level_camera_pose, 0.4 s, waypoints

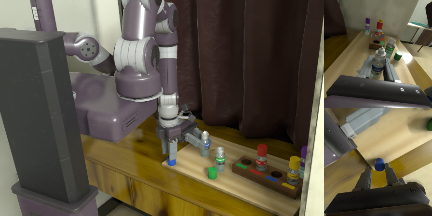R -17 713 1138, -3 100 -1, 47 1 -88, 40. L 120 703 1178, 71 26 -65, -67 0 -74, 33. Base. Camera 770, -3 42 91, 100 6 0
R496678534497600499547501412040 L530676545571526435433500426033 B500500500

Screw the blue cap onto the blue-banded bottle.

R497677534500600500547500411046 L530676545571527435433500426031
